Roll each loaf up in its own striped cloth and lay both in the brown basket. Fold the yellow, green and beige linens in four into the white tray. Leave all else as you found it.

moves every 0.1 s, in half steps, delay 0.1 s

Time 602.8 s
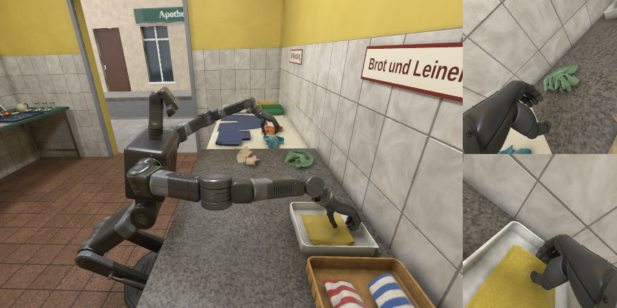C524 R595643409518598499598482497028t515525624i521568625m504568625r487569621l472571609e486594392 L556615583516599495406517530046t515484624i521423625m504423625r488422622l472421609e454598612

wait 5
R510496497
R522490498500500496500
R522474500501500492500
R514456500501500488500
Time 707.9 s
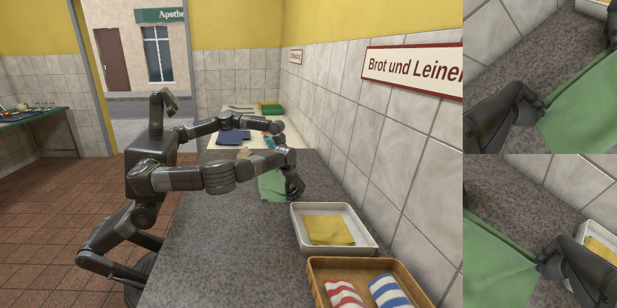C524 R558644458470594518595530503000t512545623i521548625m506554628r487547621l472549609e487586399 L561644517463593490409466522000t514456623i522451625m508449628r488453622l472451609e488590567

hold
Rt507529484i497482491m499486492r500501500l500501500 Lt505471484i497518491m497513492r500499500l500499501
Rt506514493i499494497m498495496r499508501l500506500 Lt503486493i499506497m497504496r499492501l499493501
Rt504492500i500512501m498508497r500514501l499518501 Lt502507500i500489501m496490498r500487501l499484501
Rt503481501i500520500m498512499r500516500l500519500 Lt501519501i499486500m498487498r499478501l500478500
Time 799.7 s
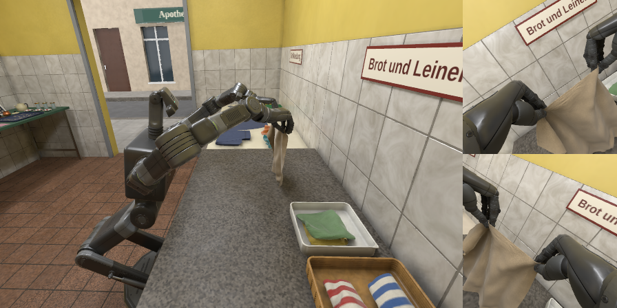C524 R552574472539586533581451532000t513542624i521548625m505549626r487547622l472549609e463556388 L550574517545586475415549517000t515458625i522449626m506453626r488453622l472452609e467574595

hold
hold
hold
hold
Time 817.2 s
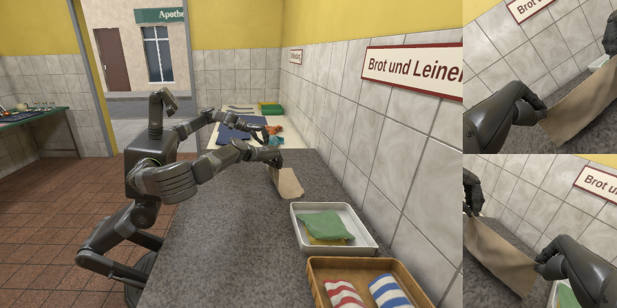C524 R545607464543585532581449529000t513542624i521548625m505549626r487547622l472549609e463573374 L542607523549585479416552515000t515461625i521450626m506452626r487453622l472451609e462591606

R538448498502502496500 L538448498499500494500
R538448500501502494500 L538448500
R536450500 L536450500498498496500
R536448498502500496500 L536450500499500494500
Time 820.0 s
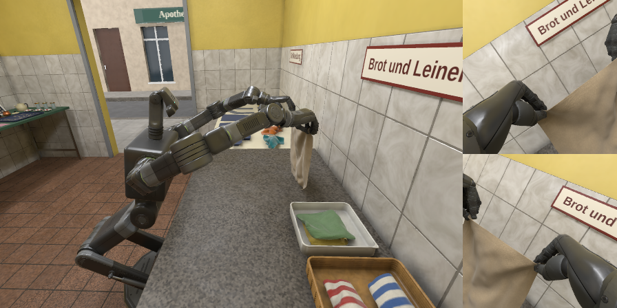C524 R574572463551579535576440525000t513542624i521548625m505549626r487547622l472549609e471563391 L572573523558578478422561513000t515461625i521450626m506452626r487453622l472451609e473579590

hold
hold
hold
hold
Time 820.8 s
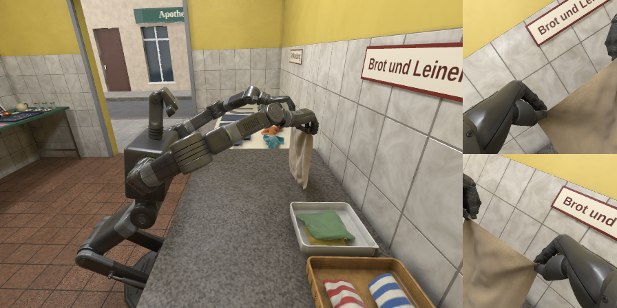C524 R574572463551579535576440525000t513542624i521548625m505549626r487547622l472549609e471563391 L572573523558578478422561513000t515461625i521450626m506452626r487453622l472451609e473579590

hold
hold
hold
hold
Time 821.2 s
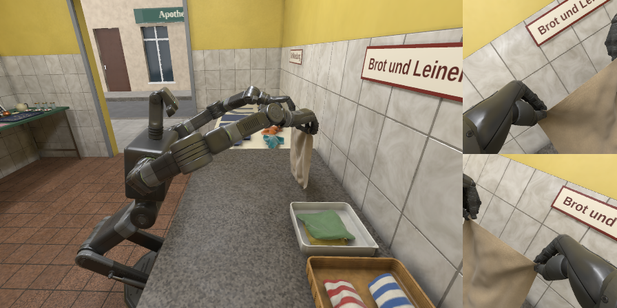C524 R574572463551579535576440525000t513542624i521548625m505549626r487547622l472549609e471563391 L572573523558578478422561513000t515461625i521450626m506452626r487453622l472451609e473579590

hold
hold
hold
R488496501 L488496501500500502500e494492503
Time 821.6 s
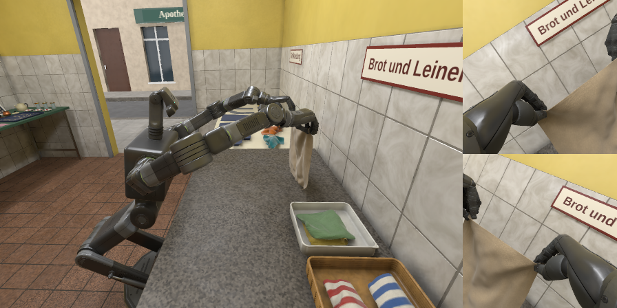C524 R574572463551579535576440525000t513542624i521548625m505549626r487547622l472549609e471563391 L572573523558578478422561513000t515461625i521450626m506452626r487453622l472451609e473579590

R478496500 L478496502
R466494500500500502500 L466492502500500502500
R460494502500500504500 L460494500502500504500
R457494503498500504500e479486490 L458494501501500506500
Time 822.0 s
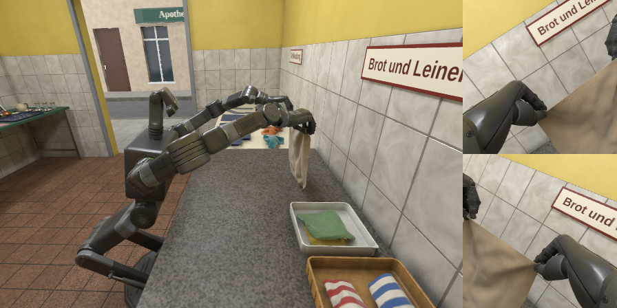C524 R569572463550579535576441525000t513542624i521548625m505549626r487547622l472549609e467561388 L567572523557579477421560513000t515461625i521450626m506452626r487453622l472451609e470577592

R458496501498500504500e477486489 L458496501
R458496501498500504500 L458494501502500504500
R458498501500500504500 L460496502502500504500
R458496501500498504500 L460496500502502504500
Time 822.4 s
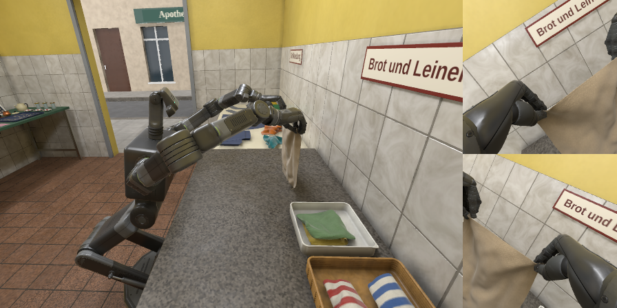C524 R560572464548581533578443526000t513542624i521548625m505549626r487547622l472549609e462559385 L558572523554582478419557514000t515461625i521450626m506452626r487453622l472451609e467576596

R458496501498498504500 L458496501501502506500
R456496501498500504500 L458496501e485490510
R456498501498500504500 L458496501500500504500e483490512
R458498499497500506500 L456498501501500506500
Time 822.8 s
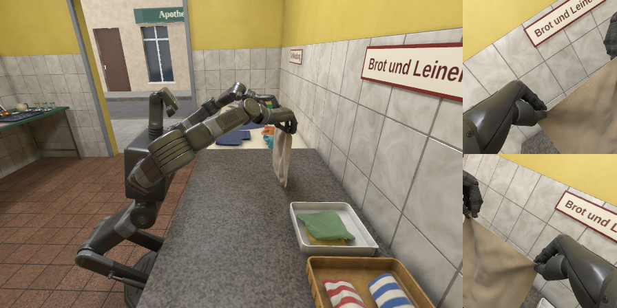C524 R551572464546583533579445527000t513542624i521548625m505549626r487547622l472549609e458558382 L549571523551583478417554515000t515461625i521450626m506452626r487453622l472451609e463575599

R458498499497498506500e494512483 L456498499501500506500
R454496501497498506500 L454498499501500506500
R450500499497500506500 L450500499501502506500
R446498500497500506500e486506484 L446498498501502506500
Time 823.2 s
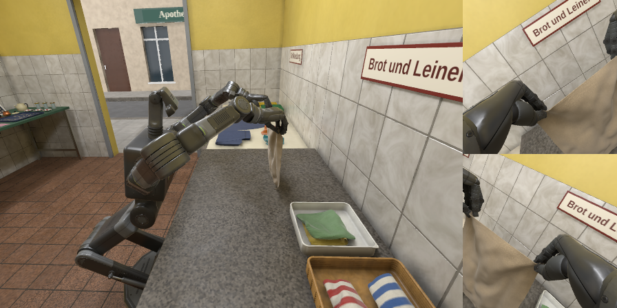C524 R542572463542585532581449528000t513542624i521548625m505549626r487547622l472549609e455559378 L540572523547586479415551515000t515461625i521450626m506452626r487453622l472451609e460574601

R443498502497498508500e494516483 L446498500501500506500
R448500500497498508500e498518484 L448500500503500508500
R452502499497498508500e498516486 L452502501503502508500
R458502499497498506500e495508491 L458500499501502508500
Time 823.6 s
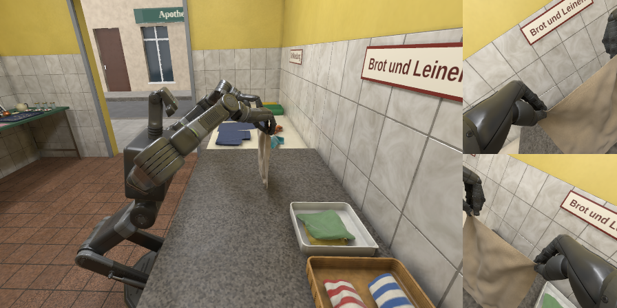C524 R531572463538587530583453530000t513542624i521549625m505549626r487547622l472549609e453562375 L529572523543588480413546516000t515461625i521450626m506452626r487453622l472451609e456573603

R464504500497500506500 L464502500501500506500
R474502501497500508500 L474502499501500506500
R486506502497498508500 L484506498503502508500
R500518502495498510500 L500518500503502510500
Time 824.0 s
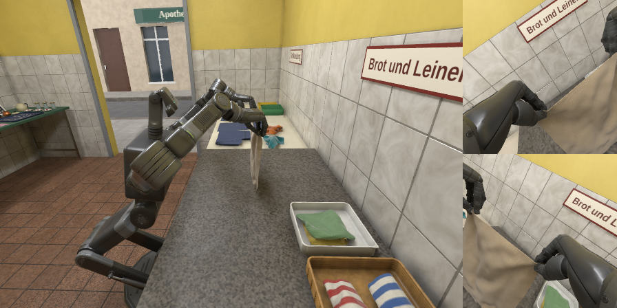C524 R524573463533590529585458531000t513542624i521549625m505549626r487547622l472549609e452562374 L522573523538590480411542517000t515461625i521450626m506452626r487453622l472451609e455572604

R512530501495498511500 L512530499503502512500
R520532500495498511500 L520534500503500512500
R520526500495498508500 L522526500503500510500
R512514501498500504500 L512514499
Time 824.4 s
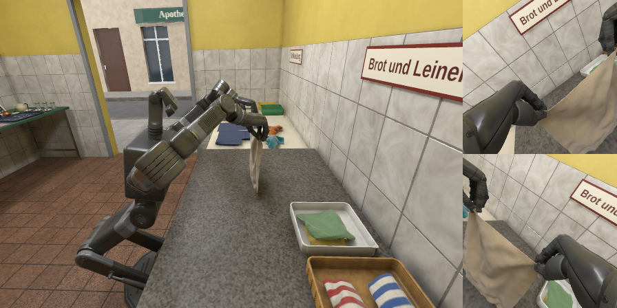C524 R527580463526593526588466534000t513542624i521549625m505549626r487547622l472549609e456563376 L525580523530594482407533518000t515460625i521450626m506452626r487453622l472451609e458574602

R502502500500500502500
R496496500
hold
hold
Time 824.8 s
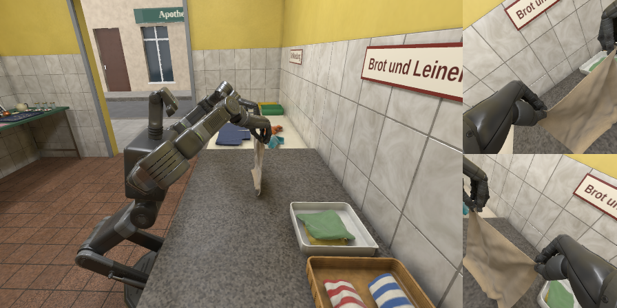C524 R528581463525594525588467534000t513542624i521549625m505549626r487547622l472549609e456563376 L526581523529594483407532519000t515460625i521450626m506452626r487453622l472451609e459574602

R514506502498500504500 L516506502500500502500e502498496
R530514501497500506500 L530512501501502506500
R540518502497498508500 L538516502503502508500
R540516500497498508500 L540516500503500508500
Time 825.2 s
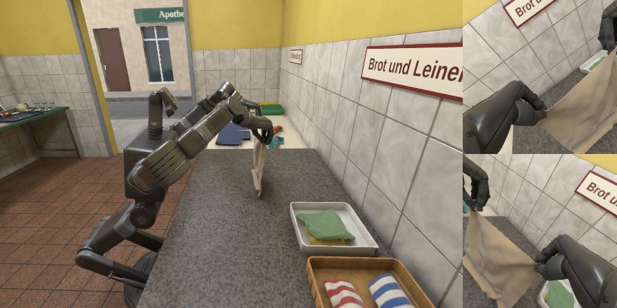C524 R532583464522595524589471535000t513542624i521549625m505549626r487547622l472549609e460564379 L530583523526595483406529520000t515460625i521450626m506452626r487453622l472451609e461574600

R536516500497500508500e522498521 L536516500501500508500
R532516502497500506500 L532516500501502506500
R530518503498500504500 L530518501502500504500
R532520502498498504500 L530522501502500504500
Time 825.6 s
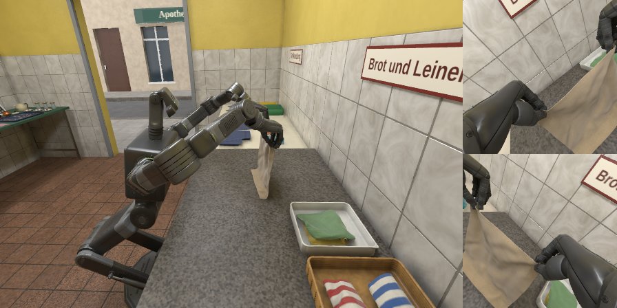C524 R540587464516596522590476536000t513542624i521549625m505549626r487547622l472549609e465564383 L538587523520597484405523521000t515460625i521450626m506452626r487453622l472451609e465575597

R532522500498498504500 L532524502502500504500
R530524501498500504500 L532524500502500504500
R528524501497500506500 L528522499502500504500
R528524501 L528524501502500504500
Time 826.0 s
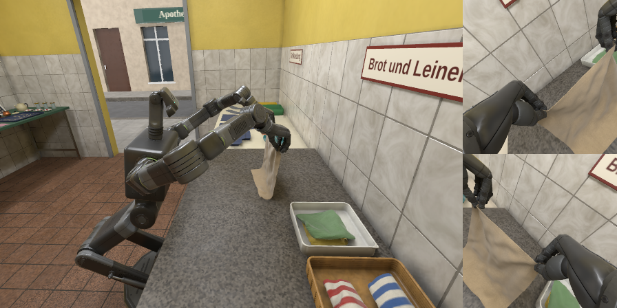C524 R547593464513597521591480537000t513542624i521549625m505549626r487547622l472549609e470567386 L545592523517598485404519521000t515460625i521450626m506452626r487453622l472451609e469578594

R528524501498500504500 L528526501502502504500
R530524501498500504500 L528526501501500506500e516506484
R530524501497500506500 L530524501501500506500e514504483
R528524501 L530522499
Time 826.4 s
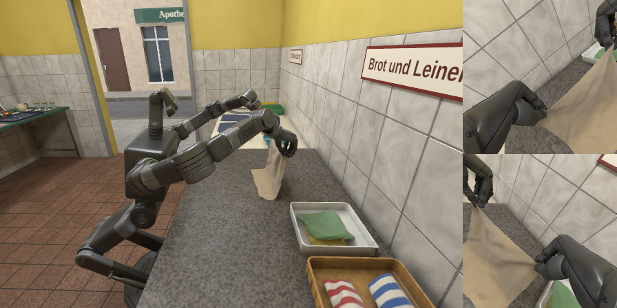C524 R554598464509598519591484538000t513542624i521549625m505550626r487547622l472549609e474569390 L552598524512598486403515522000t515460625i521450626m506452626r487453622l472451609e472579591

R528524501498500504500 L530524501502500504500
R530522501498498504500 L528522501
R530522501 L528522501500500504500
R530524501498500504500 L530522501502500504500
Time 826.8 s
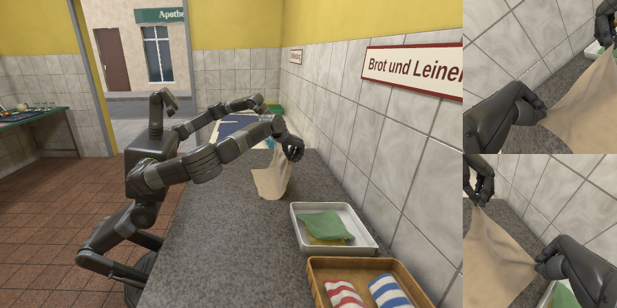C524 R561604465506598518591488539000t513543624i521549625m505550626r487547622l472549609e479572394 L558604524509599487403512522000t515460625i521450626m506452626r487453622l472451609e476582588

R530522501 L530522499
R528522501500500504500e517508526 L530522499502502502500
R526520501e517510524 L526522501
R524516501498500502500 L524518501500500502500
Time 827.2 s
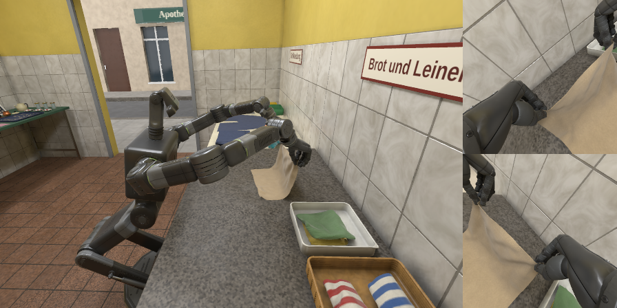C524 R567609465503599517592491539000t513543624i521549625m505550626r487547622l472549609e483575399 L565609524506599488403509523000t515460625i521450626m506451626r487453622l472451609e479584583

R518514500498500502500 L518514502500500502500
R512510501 L512508499500500502500
L504502498
R500498500500500500500
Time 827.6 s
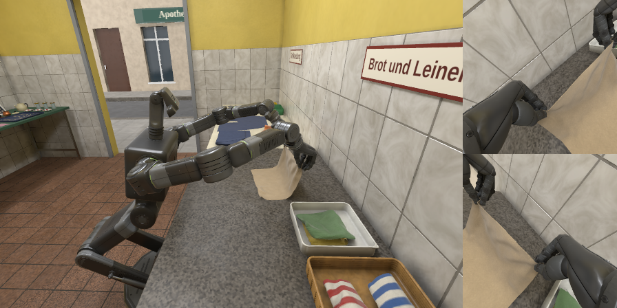C524 R571613465502599516592492539000t513543624i521549625m505550626r487547622l472549609e485576402 L569612524504599488403507523000t515460625i521450626m506451626r487453622l472451609e481586581

hold
hold
hold
hold
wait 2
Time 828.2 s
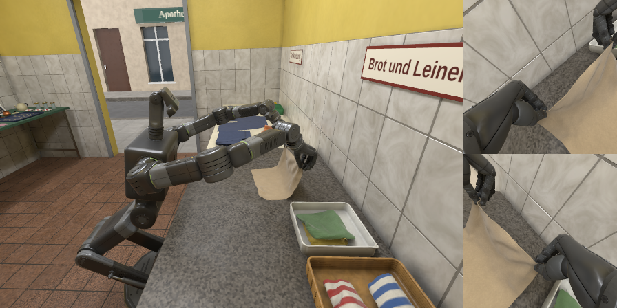C524 R572612465501599516592492539000t513543624i521549625m505550626r487547622l472549609e485577402 L569612524505599488403507523000t515460625i521450626m506451626r487453622l472451609e481586581

R490500499500500498500 L490500501500500498500
R480504500500500496500 L480504502500498496500
R472506499503500492500 L470508501499496494500
R466508498503502490500 L464508500497496492500
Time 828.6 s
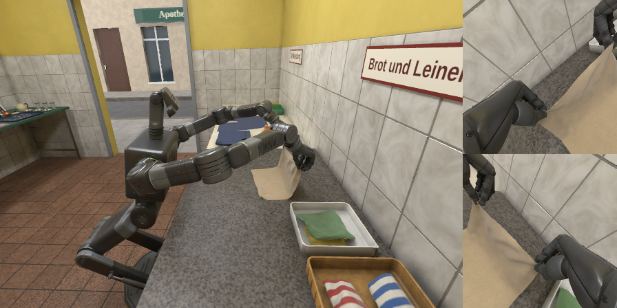C524 R569614465504598517591489539000t513543624i521549625m505550626r487547622l472549609e483576398 L566614524507599488403510521000t515460625i521450626m506451626r487453622l472451609e479586585

R464512498503502490500 L464512500497498490500e478502536
R464514500503500492500 L464514500497498490500
R466514500505500492500 L464514500497498490500
R466514498505502490500 L464514498499496490500
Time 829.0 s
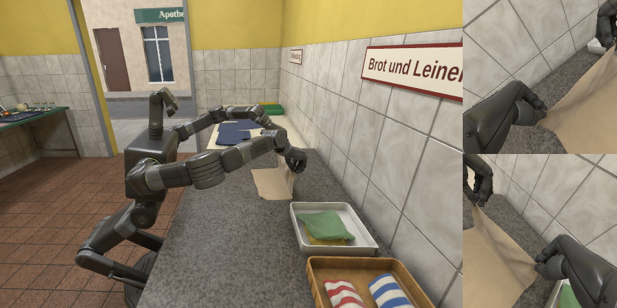C524 R562617465511597520591482538000t513542624i521549625m505550626r487547622l472549609e478576390 L559617524515598486404518519000t515460625i521450626m506452626r487453622l472451609e474587593

R466516498503502490500 L466514498499498492500
R466516498503500492500 L466516500497498492500
R468516498503500492500 L466518500497498492500
R468516498505502492500 L466518498499500492500
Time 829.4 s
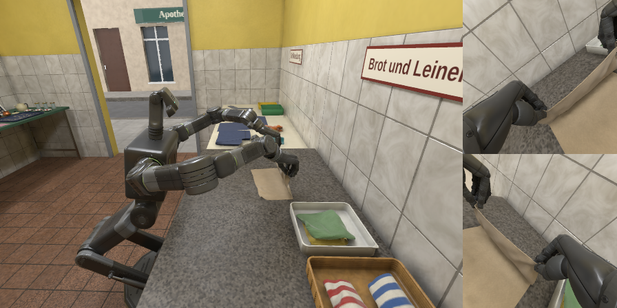C524 R555621465518596522590475537000t513542624i521549625m505549626r487547622l472549609e474576384 L552620524522596485405525517000t515460625i521450626m506452626r487453622l472451609e470590598

R468518498505502492500 L466518498499500492500
R468518498503500492500 L466518500499500492500
R468520498503500492500 L466518500497500492500
R468520498503502492500e490514483 L468520500497498492500
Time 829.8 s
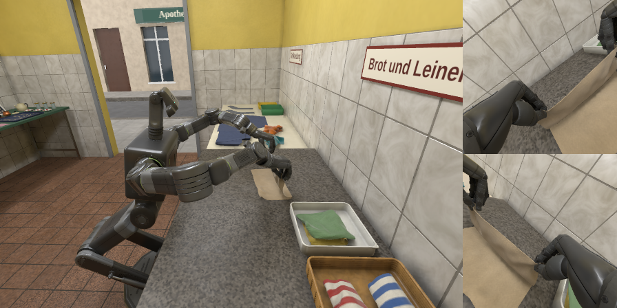C524 R549625464524594525588469535000t513542624i521549625m505549626r487547622l472549609e471579379 L546625524529594484406531517000t515460625i521450626m506452626r487453622l472451609e466593603

R470520499503502492500e490514483 L470522499499498492500
R472522499503500492500 L470522499499500492500
R472524499505500492500 L470524499499500492500
R472524499505502492500 L472524501499500492500
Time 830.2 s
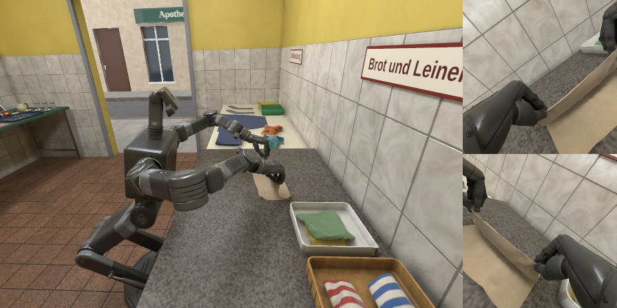C524 R543630464529592527587463533000t513542624i521548625m505549626r487547622l472549609e469584375 L540630524535592483409537516000t515460625i521450626m506452626r487453622l472451609e463597606

R474524499503502492500 L472524499499500494500
R474526499503500494500 L472524499497498494500e491512507
R474526499503500494500 L472526499497498494500e491516509
R474524499503500492500 L474526499499500492500e491520509
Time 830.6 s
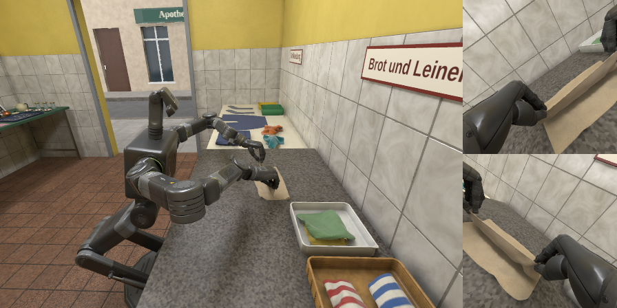C524 R538635464534590529585458532000t513542624i521548625m505549626r487547622l472549609e467590371 L534635523539590482410542514000t515460625i521450626m506452626r487453622l472451609e461601609

R474524499 L474526501499500494500
R474524499502502496500 L472522499498500496500
R476522499 L474522499500500498500
R478520500500500498500 L478518500500500498500
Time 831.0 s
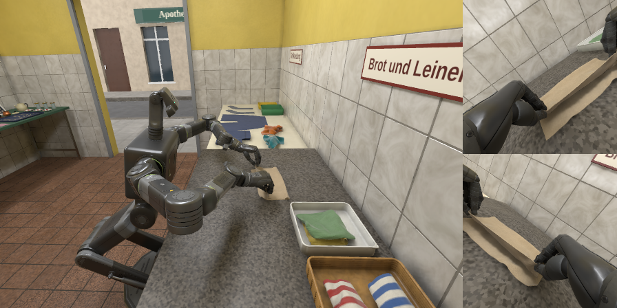C524 R533641464537588530584455530000t513542624i521548625m505549626r487547622l472549609e466596369 L529641523543589481412545514000t515461625i521450626m506452626r487453622l472451609e459605610

R482514500 L482514500500500498500
R488510499500500498500 L486510500
R492502499
R496500500
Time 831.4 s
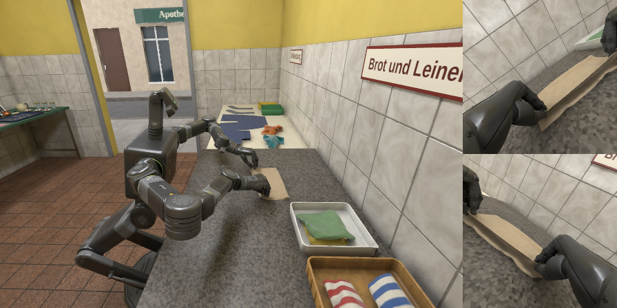C524 R531643464538588530583454530000t513542624i521548625m505549626r487547622l472549609e465598368 L526643523543588481412546514000t515461625i521450626m506452626r487453622l472451609e458607611

hold
hold
R500500500 L496500500500500498500
R504502500 L494502499
R506502499 L492504499
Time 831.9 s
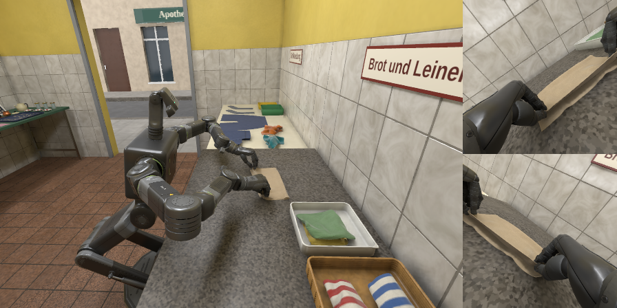C524 R531644464538588530583454530000t513542624i521548625m505549626r487547622l472549609e466599368 L526644523544588481413547514000t515461625i521450626m506452626r487453622l472451609e458607611

R506502499 L492502499498498498500
hold
L498498502500500500500
L498498502
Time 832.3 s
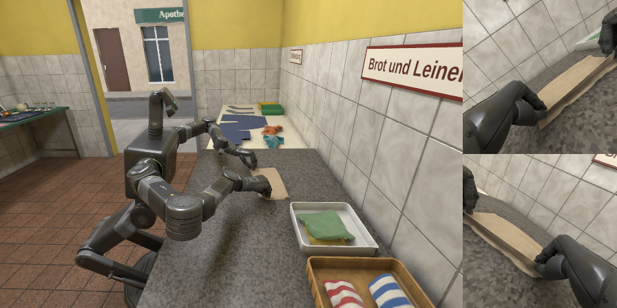C524 R532645464538588530583454530000t513542624i521548625m505549626r487547622l472549609e466599369 L525644523545587481413547513000t515461625i521450626m506452626r487453622l472451609e458608611

hold
hold
Rt506533483i497481491m500488494 Lt505463481m499510494l500499500
Rt504521490i499491495m499496496r499506500l499505501 Lt503475488i499511495m499503496r499494500l499494501
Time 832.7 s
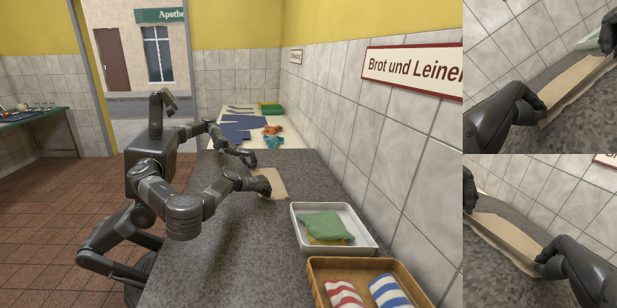C524 R532645464538588530583454530000t513542624i521548625m504549626r487547622l472549609e466599369 L525644523544588481413547513000t515461625i521450626m506452626r487453622l472451609e458608611

Rt503499498i500509501m500511500r500513500l499514501 Lt501498496i500493500m498490499r500487500l499486501
Rt502486500i500517501m500516499r500517501l500521501 Lt500512499i499489499m499486500r500483501l500481500
R498498500502500500500t503483500i499520501m501513499r501511500l501515499 Lt500516500i499483500m499483500r501489500l500485500
Rt502485501i499517499m501510499r500509500 Li499486499r500491500l500492499
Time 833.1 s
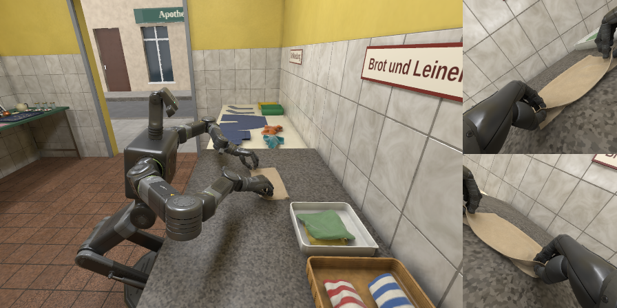C524 R532644464538588530583454530015t515532624i522561626m503563625r487563622l472568610e466599369 L525644523544588481413547513015t515468624i521439625m505438625r487437622l472433610e458608611

Rt501494501i499507499m501505500l501502499 Lt500506500i500493500m499494500l501497499
Rt500499501 Lt500501500i500499500
Ri500498500
Li500501500m500501500
hold
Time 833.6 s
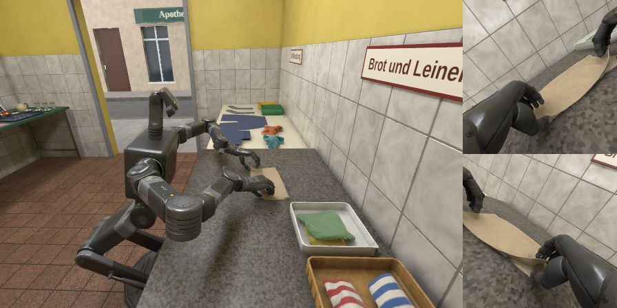C524 R532645464538587531583454530026t515526625i521567626m504568625r487568622l473570609e466599368 L525644523544588481413547513027t515474624i521432625m504433625r487432622l473430609e458608611

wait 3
R490498499 L492498499
R482496498 L486496500
R474494497498500500500 L478494502500500502500
R470492497498500502500e490488495 L474494501
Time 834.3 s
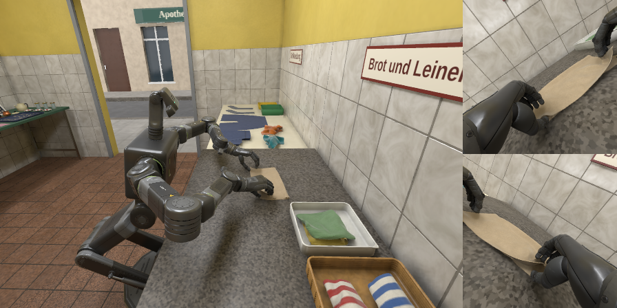C524 R530644463538587531583454530026t515526625i521567626m504568625r487568622l473570609e464599367 L523644523544588481413547513027t515474624i521432625m504433625r487432622l473430609e457608612

R470492497 L474492501502500502500
R472490497498502504500 L475490503502500504500
R472484495497502506500 L477484504501502506500
R472476495497504506500 L477478506501502506500
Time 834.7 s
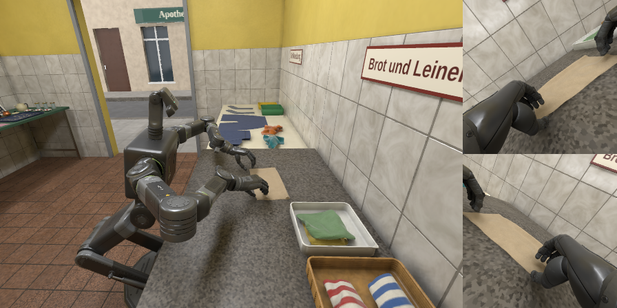C524 R524643462536589529585456530026t515526625i521567626m504568625r487568622l473570609e462597366 L518643524542589482411544514027t515474624i521432625m504433625r487432622l473430609e455606613

R480474498497506506500 L483474508501500506500
R490474501497506508500 L491472509501500508500
R498472502495508508500 L499472510501502508500e490470503
R500470500495510506500 L501470510501502508500e490470503
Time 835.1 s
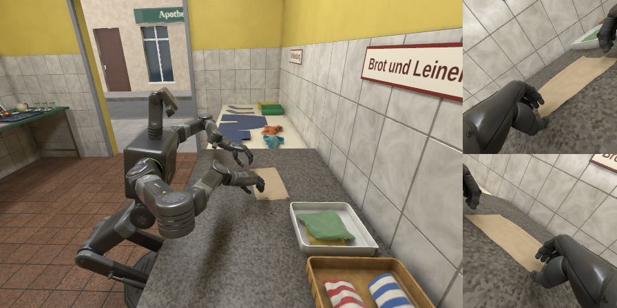C524 R521638462533591526588461527026t515526625i521567626m504568625r487568622l473570609e462592367 L515638525537591482409539515027t515474624i521432625m504433625r487432622l473430609e453602614

R500470502495512506500 L499470510501500506500
R500470502495512508500 L497470510501500506500
R500468502495512506500 L499470510501500506500
R500472500495510506500 L499472510501502506500
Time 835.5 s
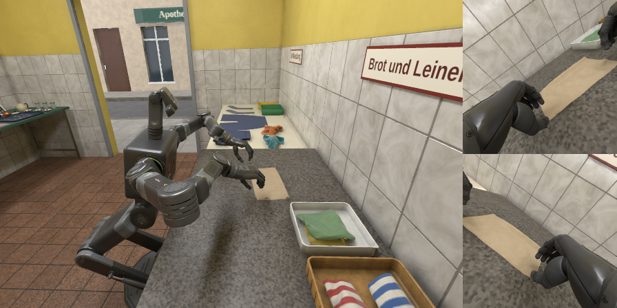C524 R521632462530593520592466521026t515526625i521567626m504568625r487568622l473570609e465586371 L515632528532593483407534515027t515474624i521432625m504433625r487432622l473430609e451598615

R502478500496508504500 L499478508502502504500
R502482500498506502500 L499482506502500502500
R498490500500502502500 L498488504502500502500
hold
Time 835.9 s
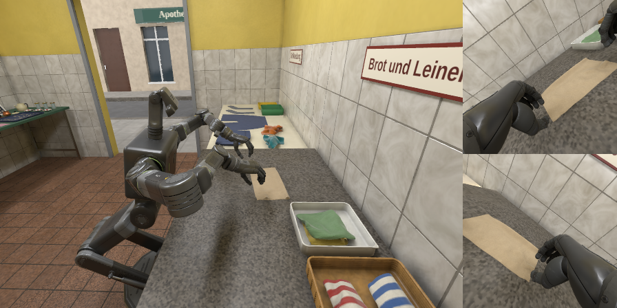C524 R521628462529594516594469516026t515526625i521567626m504568625r487568622l473570609e466583373 L515628529529594484406531516027t515474624i521432625m504433625r487432622l473430609e450596615

hold
hold
R504492504498508502500t500496500i500505500m500505501r500505500l500505500 L497494506
R509488509498516504500t500491500i500510500m500510501r500510500l500510500e523474533 L494486513502500500500
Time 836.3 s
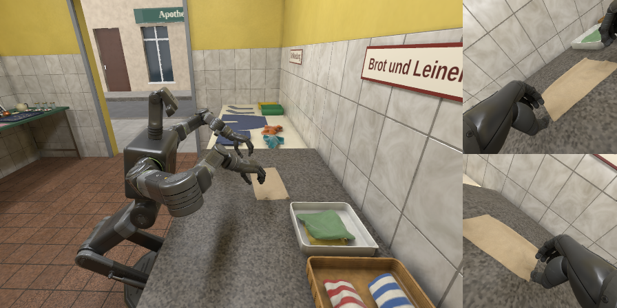C524 R521628462528595516594469516026t515526625i521567626m504568625r487568622l473570609e467582374 L515628529528595484406531517027t515474624i521432625m504433625r487432622l473430609e449596616

R514482516497524506500m500509500e531466546 L491478523504500502500
R516480518497532508500e536460556 L487474529506500505500
R516478520497534508500 L487474531506500503500
R516482520497534508500 L487474531506500503500
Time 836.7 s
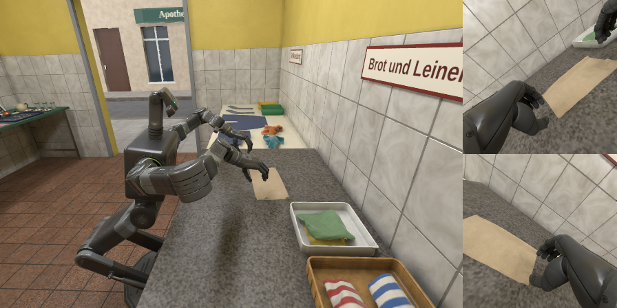C524 R525624465526596509597474498044t515517625i521577626m504577625r487577622l473579609e474574385 L513623535526596487406528518027t515474624i521432625m504433625r487432622l473430609e444594618

R516486520497534508500 L487474531506500505500
R516486520497534508500 L487474531
R516486522497534508500 L487476531506500503500
R516488522495534508500 L487476531506500503500
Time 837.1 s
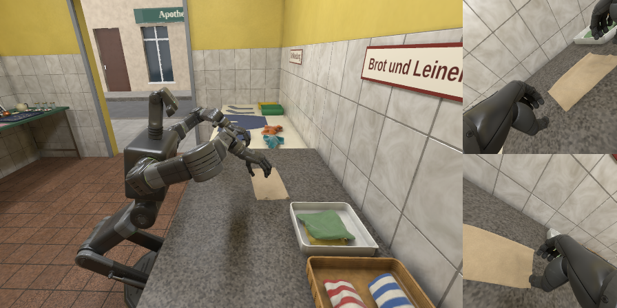C524 R528622469521598501594480474045t515517625i521577626m504578625r487578622l473579609e480569399 L511619542524596490405526519027t515474624i521432625m504433625r487432622l473430609e439594620

R516492520495534510500 L487476531506500505500
R516496520497534510500 L486478533506500505500
R514496520499534506500 L486480533506500503500
R512496521499534506500 L486480533506500503500
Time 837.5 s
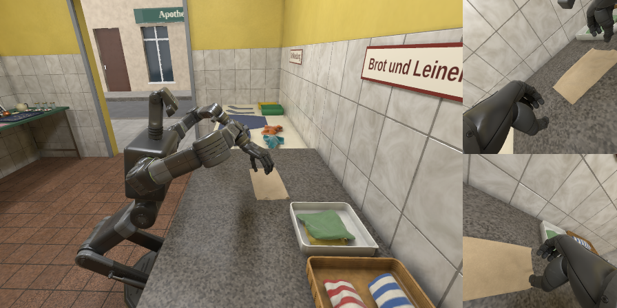C524 R532621474513599494586485451045t515517625i521577626m504578625r487578622l473580609e485567414 L508614549521598494404522520027t515474624i521432625m504433625r487432622l473430609e433595622

R512498521502534504500 L486480533504500504500
R512502521504534502500 L486482533502500504500
R512506523506534503500e505496561 L486482533502500504500
R512506523506534503500e499490562 L486482533502500504500
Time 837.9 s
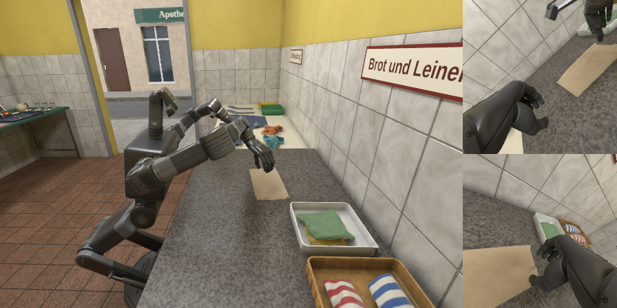C524 R534621479508599493571489431045t515517625i521577626m504578625r487578622l473580609e487568427 L505611557519598496404519520027t515474624i521432625m504433625r487432622l473430609e428596623

R511504525506534503500 L484482534502500504500
R511508525504534502500 L484484534502500504500
R511512525504534502500e514536554 L486484535502500504500
R510514523506534503500e514540552 L486484535502500504500
